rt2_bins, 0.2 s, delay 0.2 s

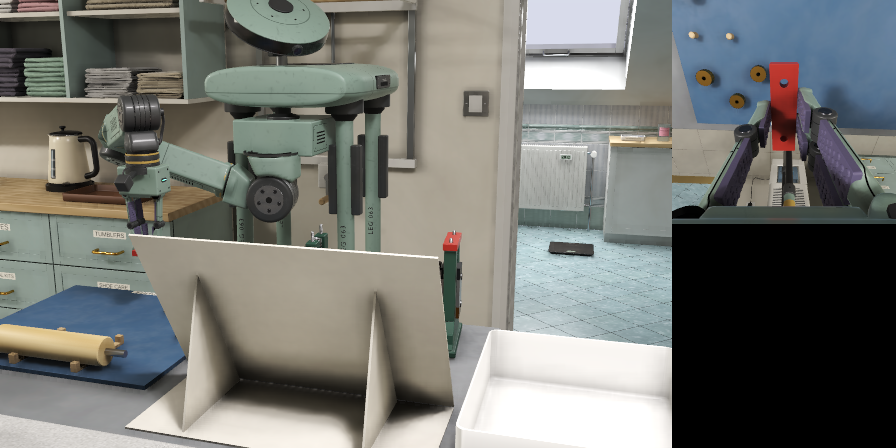R 606 -92 1009, 0 1 -100, 6 -100 -1, 24. Base. Camera 1814 731 1358, -92 -33 -22, -34 94 -1

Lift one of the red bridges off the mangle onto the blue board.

0 128 90 110 128 128 127 217 128 128 128
